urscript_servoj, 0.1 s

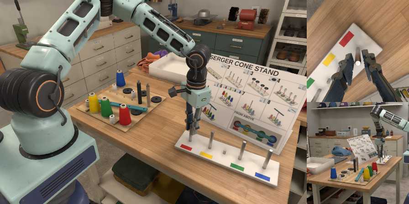R joints -16 59 -65 109 65 59 130, 432 -236 88, 0 0 -100, 48 88 0, 22. Torso joints 408. Base. Camera -137 -479 597, 67 50 -54, 58 -81 -3
servoj([-0.2877, 1.0312, -1.1317, 1.9101, 1.1335, 1.0292, 2.2639])
rq_move(215)
set_torso([0.408])
set_base([0.000, 0.000, 0.0000])

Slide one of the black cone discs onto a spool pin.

servoj([-0.2906, 0.9996, -1.1367, 1.9116, 1.0981, 1.0298, 2.1766])
set_base([0.000, 0.000, -0.0001])
